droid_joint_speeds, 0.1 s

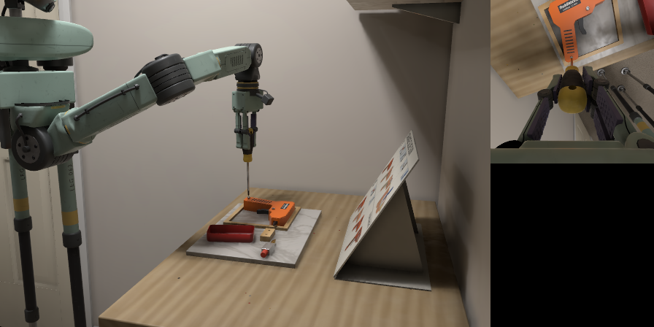R joints -16 116 -87 82 -65 96 105, 496 480 216, 0 0 -100, -8 -100 0, 31. Torso joints 609. Camera 1294 -687 449, -56 80 -21, 82 57 0

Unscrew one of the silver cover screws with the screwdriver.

[0.00, 0.01, 0.00, 0.01, 0.00, 0.00, 0.01, 0.99, 0.001]
